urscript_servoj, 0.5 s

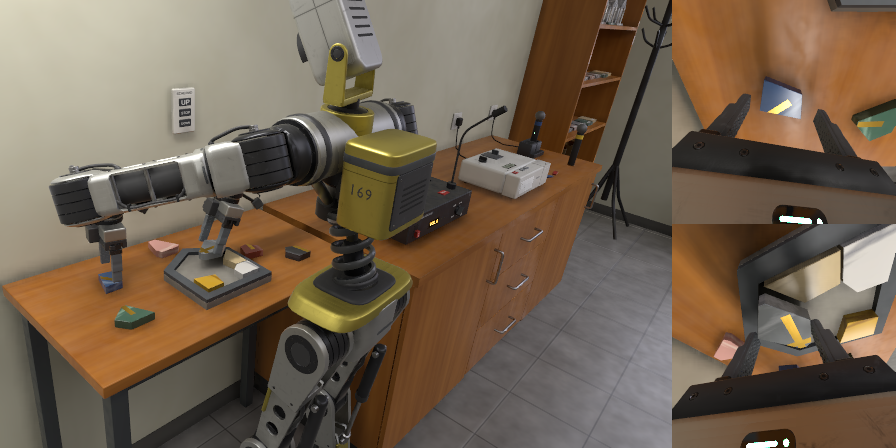R joints 69 25 -96 101 -114 60 6, 396 14 870, 9 33 -94, -97 26 0, 68. L joints 68 42 -88 83 -105 75 -65, 484 237 850, 0 1 -100, -95 30 0, 85. Torso joints 473. Base. Camera -509 835 1502, 50 -76 -41, -80 -58 11
servoj([1.2068, 0.4283, -1.6795, 1.7690, -1.9872, 1.0470, 0.0993]) # right
rq_move(98) # right
servoj([1.1818, 0.7369, -1.5411, 1.4444, -1.8382, 1.3135, -1.1364]) # left
rq_move(58) # left
set_torso([0.473])
set_base([0.000, 0.000, 0.0000])

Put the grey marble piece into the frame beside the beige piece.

servoj([1.1807, 0.4239, -1.6927, 1.7425, -2.0054, 1.0209, 0.0783]) # right
rq_move(121) # right
servoj([1.1676, 0.7240, -1.5459, 1.4167, -1.8450, 1.2942, -1.1547]) # left
